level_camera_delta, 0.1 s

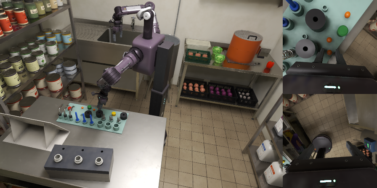R -195 755 1812, 0 100 0, 45 0 89, 110. L -292 1082 1126, -32 94 -12, -35 0 94, 37. Base. Camera 1109, 4 63 78, 100 -6 0

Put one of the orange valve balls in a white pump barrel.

R500500500 L500500500500500500477 B500500500
